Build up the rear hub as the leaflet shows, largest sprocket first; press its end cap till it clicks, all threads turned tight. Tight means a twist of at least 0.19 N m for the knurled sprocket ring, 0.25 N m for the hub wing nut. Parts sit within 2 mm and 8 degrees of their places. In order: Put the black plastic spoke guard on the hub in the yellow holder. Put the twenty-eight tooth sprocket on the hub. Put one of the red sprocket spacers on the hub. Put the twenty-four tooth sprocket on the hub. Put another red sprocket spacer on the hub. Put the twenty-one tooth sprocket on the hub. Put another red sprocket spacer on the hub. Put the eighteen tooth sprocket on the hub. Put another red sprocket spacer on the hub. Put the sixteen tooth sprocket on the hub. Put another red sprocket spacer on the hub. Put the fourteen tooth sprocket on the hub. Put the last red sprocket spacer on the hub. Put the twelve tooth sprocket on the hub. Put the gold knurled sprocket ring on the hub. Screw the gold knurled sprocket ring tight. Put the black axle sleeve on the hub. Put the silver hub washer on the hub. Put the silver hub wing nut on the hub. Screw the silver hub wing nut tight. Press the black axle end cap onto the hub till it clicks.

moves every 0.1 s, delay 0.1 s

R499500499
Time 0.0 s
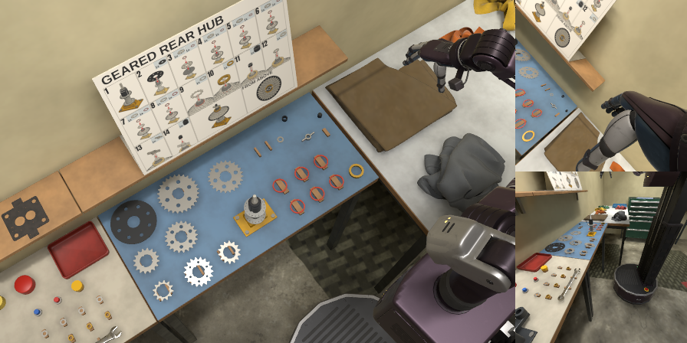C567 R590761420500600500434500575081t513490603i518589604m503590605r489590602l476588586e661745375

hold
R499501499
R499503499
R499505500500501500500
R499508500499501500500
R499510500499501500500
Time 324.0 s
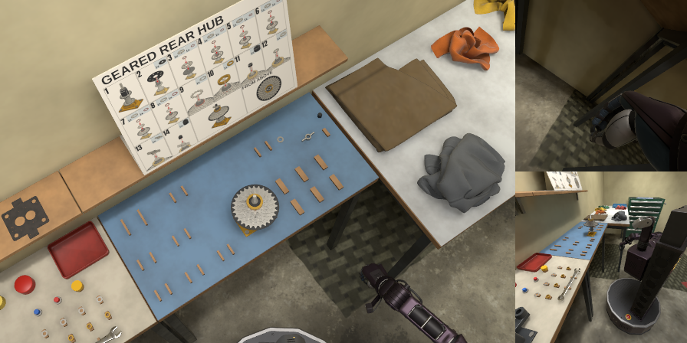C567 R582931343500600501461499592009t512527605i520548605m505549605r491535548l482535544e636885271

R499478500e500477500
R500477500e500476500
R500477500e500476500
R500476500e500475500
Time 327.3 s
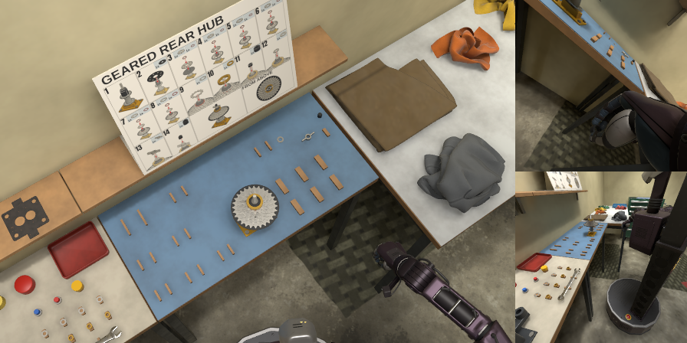C567 R582872343500600501461499592009t512527605i520548605m505549605r491535548l482535544e636826271

R499476500e500475500
R499475500e500475499
R499476500e500476500
R499477500e500476500
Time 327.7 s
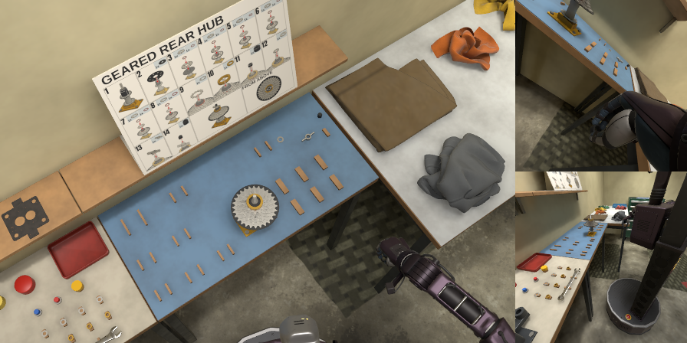C567 R582862343500600501461499592009t512527605i520548605m505549605r491535548l482535544e636816271

R499476500e500475500
R499476500e500475500
R499476500e500476500
R499476500e500476500
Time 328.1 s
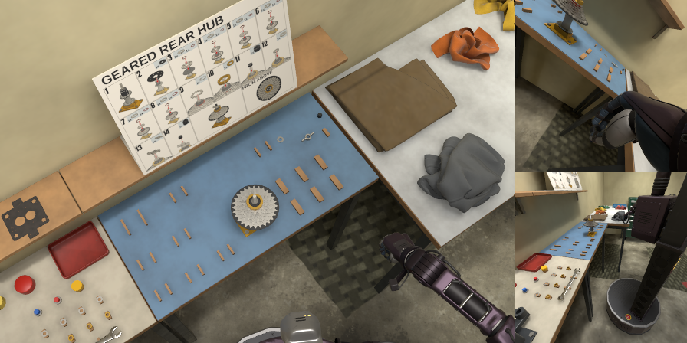C567 R582852343500600501461499592009t512527605i520548605m505549605r491535548l482535544e636807271

R499476500e500476500
R499476500e500475500
R499477500e500475500
R499478500e500475500
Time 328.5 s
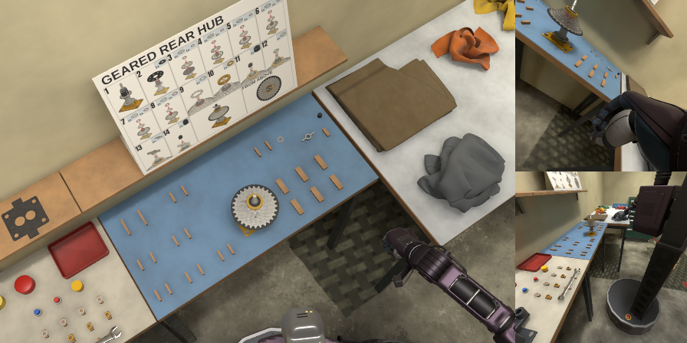C567 R582842343500600501461500592009t512527605i520548605m505549605r491535548l482535544e636797271

R499476501e500475500
R499475500e500475500
R499476500e500475499
R499476500e500475499
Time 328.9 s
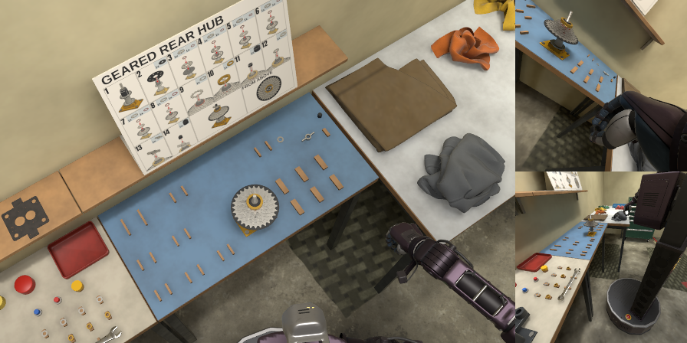C567 R582832343500600501461500592009t512527605i520548605m505549605r491535548l482535544e636787271

R499476500e500475500
R499476500e500476500
R499477500e500476500
R499478501e500476500
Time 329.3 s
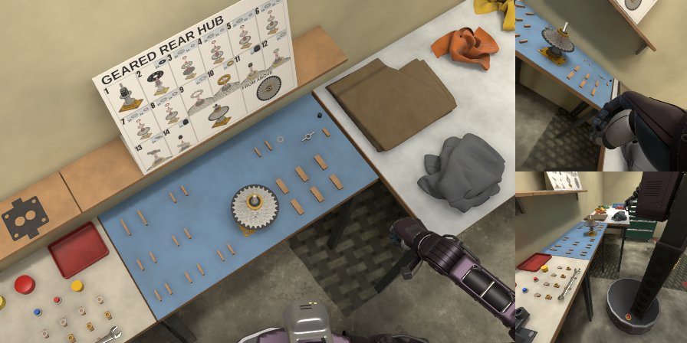C567 R582822343500600501461499592009t512527605i520548605m505549605r491535548l482535544e636777271

R499481500e500476500
R499485500e500479500
R499489500e499486499
R499493500e500493500
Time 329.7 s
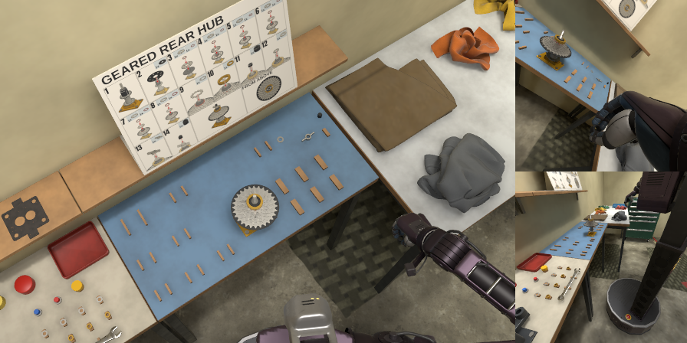C567 R582815343500600501461499592009t512527605i520548605m505549605r491535548l482535544e636768271

Re499497499
hold
hold
hold
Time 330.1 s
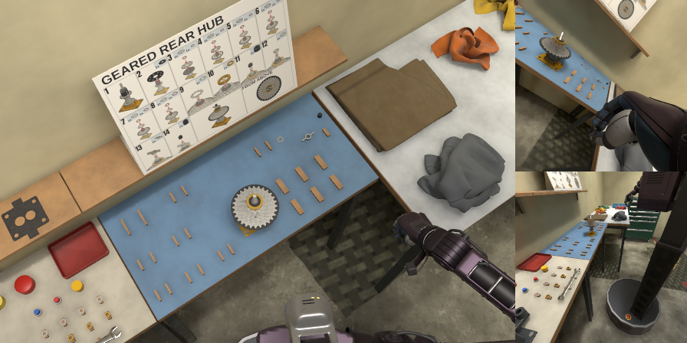C567 R582814343500600501461499592009t512527605i520548605m505549605r491535548l482535544e636766271

B500500501
B501499507
B502498517
B503497529
B503496540
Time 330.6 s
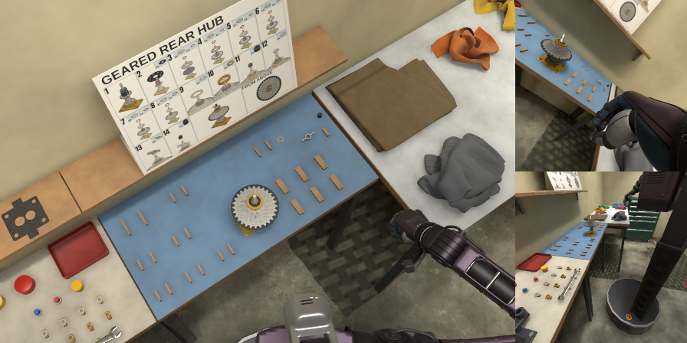C567 R580814345500600501457499591009t512527605i520548605m505549605r491535548l482535544e636766274

B504495551
B506495559
B507494566
B507493572
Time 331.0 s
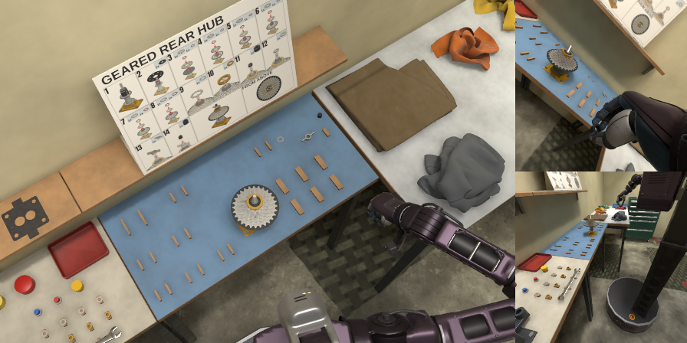C567 R567814356500600501444499583009t512527605i520548605m505549605r491535548l482535544e633766292

B507493577
B508493580
R498499500 B508493579
B507493578
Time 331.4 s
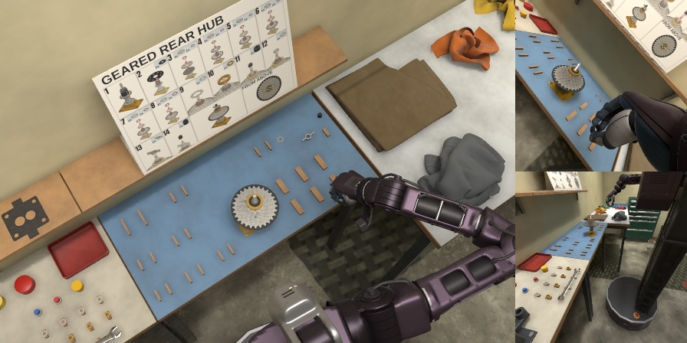C567 R545814368500600501426499568009t512527605i520548605m505549605r491535548l482535544e625766321

B507493574
B507493570
B506494563
B505495554
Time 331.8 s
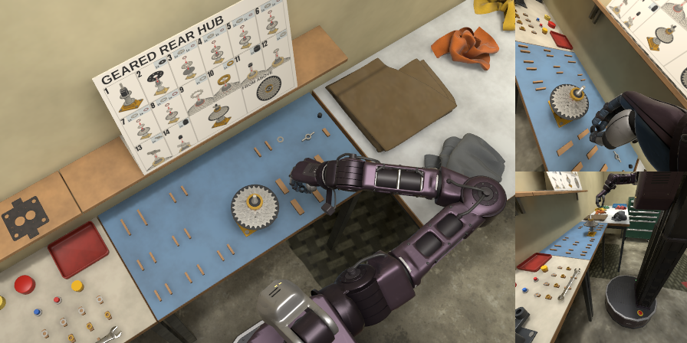C567 R522814374500600501414499550009t512527605i520548605m505549605r491535548l482535544e610766346

B504496544
B503497535
B502498523
B501499511
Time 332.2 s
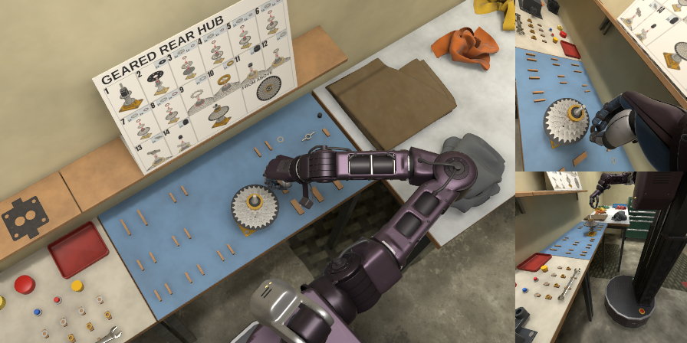C567 R509814376500600500408500539009t512527605i520548605m505549605r491535548l482535544e598766360

hold
hold
hold
hold
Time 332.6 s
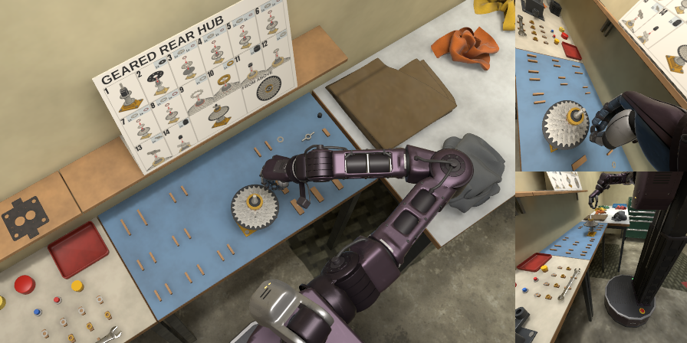C567 R508814375500600501408499538009t512527605i520548605m505549605r491535548l482535544e596766362

R499494500500497500500
R497490499500494500500t503510497
R488499496500489500500
R478513493500484500500
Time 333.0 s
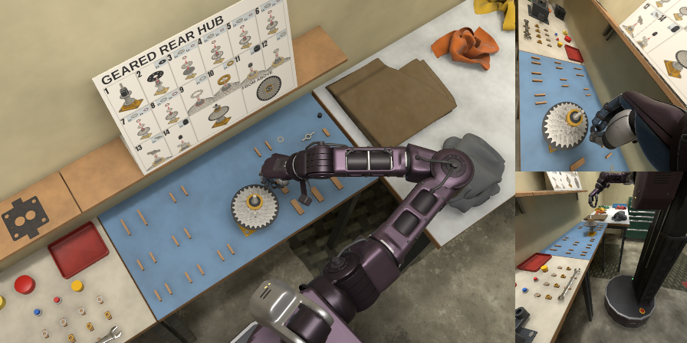C567 R507812375500600501406499533009t512527605i520548605m505549605r491535548l482535544e596766361

R474518493500481500500
R476516494500482499500
R483512495500486500500t501509498
R489509496500489500500
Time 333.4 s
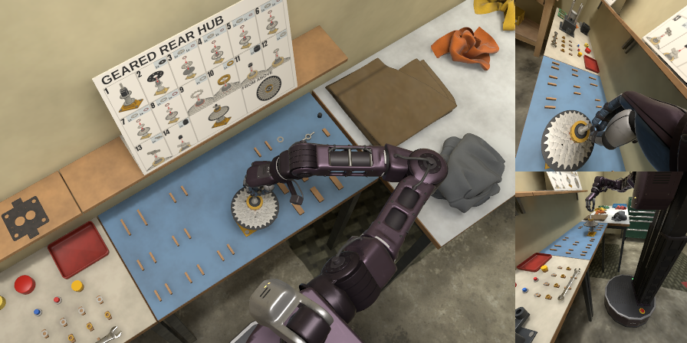C567 R498818373500600500400500508009t513527605i520548605m505548605r491535548l482535544e588779368

R494505497
hold
hold
R500500499
hold
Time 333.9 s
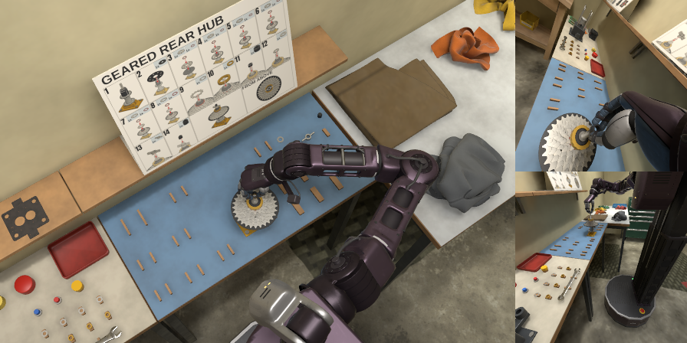C567 R496820372500600500400500501009t513527605i520548605m505548605r491535548l482535544e584784369

R500501500
R499502500
R499502500
R499502499
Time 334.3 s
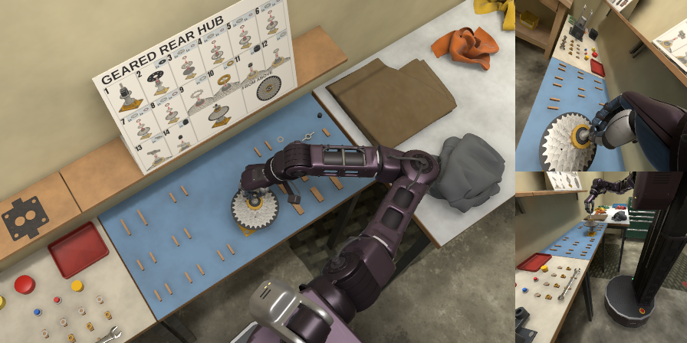C567 R496821373500600500400500501009t513527605i520548605m505548605r491535548l482535544e585784369

R500502499
R500502499t500510497
R499502499
R499502499
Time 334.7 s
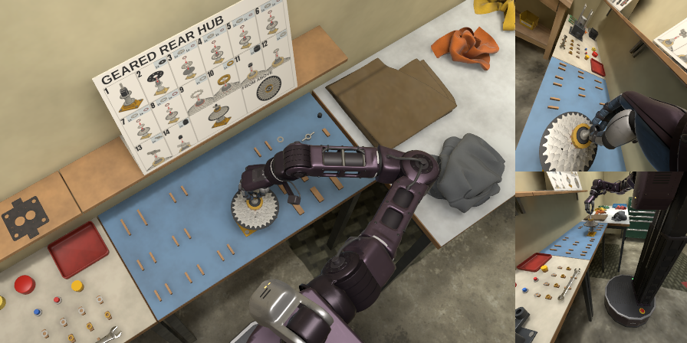C567 R496822373500600500400500501009t512527605i520548605m505548605r491535548l482535544e585784369

hold
hold
hold
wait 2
R499500498
